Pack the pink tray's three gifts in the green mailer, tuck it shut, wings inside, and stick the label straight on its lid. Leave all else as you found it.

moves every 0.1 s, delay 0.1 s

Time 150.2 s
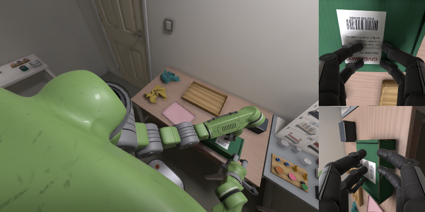C556 R600657268563559551465579450018t518483647i518517647m482517647r482484646e523631170 L602668308502600503418500557031t519524647i518476646m482477646r482524646e527615288

hold
R500499500t500497500i500502500m500502500r500497500 L498503500i500499501
R500495500t500492500i500508500m500508500r500492500 L498496500
R500490499t500487499i500513499m500513500r500486500 L497488500m500498501
R499487498t500487499i500514499m500514500r500486500 L493477501502500498500m500499500
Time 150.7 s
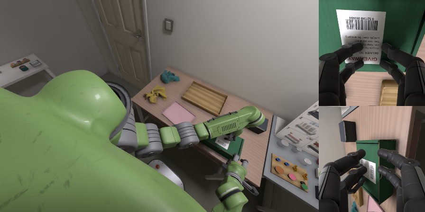C556 R600656268563559551465579450027t518478647i518521647m482522647r482479646e522631170 L601667308501600503418500557032t519524647i518475647m482476646r482524646e526614288

R498486497t500491500i500510500m500509500e499500500 L486471503504500497500e485497496
R498486497e500502501 L470475507506500496500i500501500e472504495
R499487498e499500504 L457482511507500496500m500501500e479506497
R499492499499500500500 L450487513507500496500
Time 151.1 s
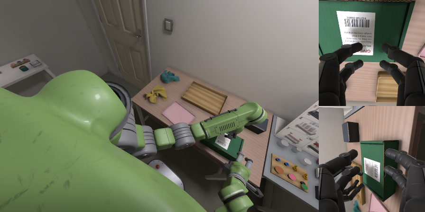C556 R600651267563559551465579450050t518467647i518533647m482532647r482467646e521632171 L593657311506599509418500557032t519524647i518476647m482475646r482524646e515617286

L449487514507500495500
L451488514506500496500
L456488512506500497500
L466492509505500498500
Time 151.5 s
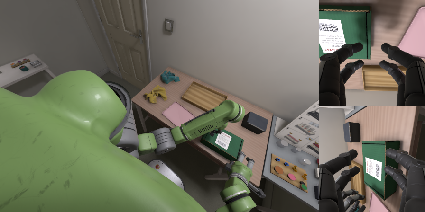C556 R600650266563560550465579450050t518467647i518533647m482533647r482467646e522632171 L573652317514597518418501557032t519524647i518476647m482476646r482524646e496623282

L478495506503500499500
L489498503
hold
hold
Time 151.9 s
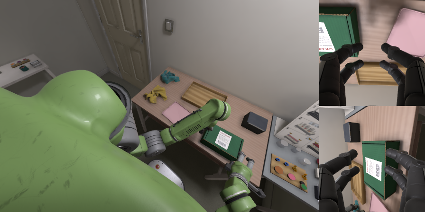C556 R600650266563560550465579450050t518467647i518533647m482533647r482467646e522632171 L565650319516596522418500557031t519524647i518476647m482476646r482524646e491624281

hold
L499499499
hold
R498499499
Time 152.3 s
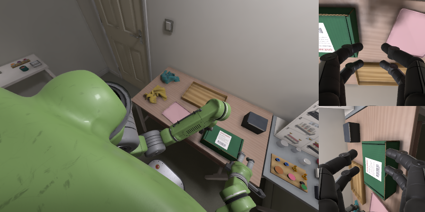C556 R600650266563560550465579450050t518467647i518533647m482533647r482467646e522632171 L565650319515596522418500557031t519524647i518476647m482476646r482524646e491624281

hold
hold
hold
hold
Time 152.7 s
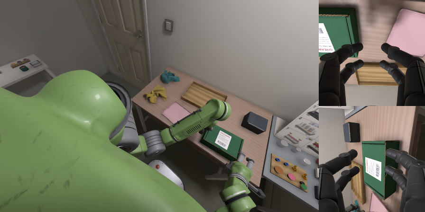C556 R600650266563560550465579450050t518467647i518533647m482533647r482467646e522632171 L565650319515596522418500557031t519524647i518476647m482476646r482524646e491624281

hold
hold
hold
hold
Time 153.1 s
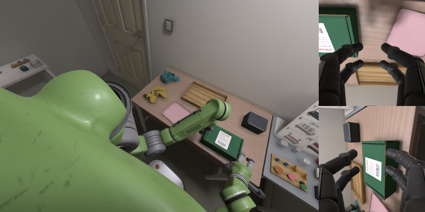C556 R600650266563560550465579450050t518467647i518533647m482533647r482467646e522632171 L565650319515596522418500557031t519524647i518476647m482476646r482524646e491624281

hold
hold
hold
hold
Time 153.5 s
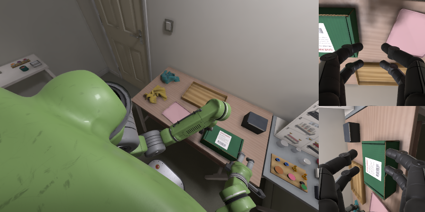C556 R600650266563560550465579450050t518467647i518533647m482533647r482467646e522632171 L565650319515596522418500557031t519524647i518476647m482476646r482524646e491624281

done
